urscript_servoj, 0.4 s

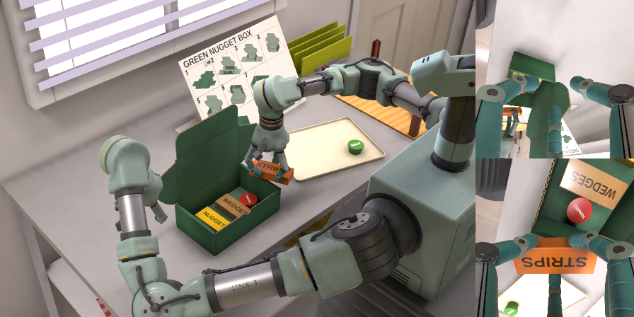R joints 83 19 -82 94 123 -119 123, 501 -46 120, -1 -1 -100, 99 -15 0, 52, tips 0 -33 146, 27 12 145, -35 20 147. L joints 58 52 -27 100 131 -132 -38, 524 323 219, 24 -34 -91, 56 82 -16, 45, tips 0 30 146, 27 -15 147, -26 -15 147. Torso joints 411. Base. Camera -323 890 1164, 55 -55 -63, -70 -71 0
servoj([1.4432, 0.3232, -1.4356, 1.6352, 2.1534, -2.0685, 2.1439]) # right
rq_move(161) # right
set_thumb([0.000, -0.033, 0.146]) # right
set_index([0.027, 0.012, 0.145]) # right
set_middle([-0.035, 0.020, 0.147]) # right
servoj([1.0101, 0.9047, -0.4699, 1.7473, 2.2917, -2.3033, -0.6695]) # left
rq_move(175) # left
set_thumb([0.000, 0.030, 0.146]) # left
set_index([0.027, -0.015, 0.147]) # left
set_middle([-0.026, -0.015, 0.147]) # left
set_torso([0.411])
set_base([0.000, 0.000, 0.0000])

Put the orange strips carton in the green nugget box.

servoj([1.4888, -0.0458, -1.4994, 1.2724, 2.1168, -1.9785, 2.4639]) # right
rq_move(187) # right
set_thumb([0.000, -0.025, 0.143]) # right
set_index([0.017, 0.013, 0.143]) # right
set_middle([-0.019, 0.008, 0.142]) # right
servoj([1.0096, 0.9043, -0.4701, 1.7494, 2.2911, -2.3025, -0.6682]) # left
set_middle([-0.026, -0.016, 0.147]) # left
set_base([0.000, 0.000, -0.0002])
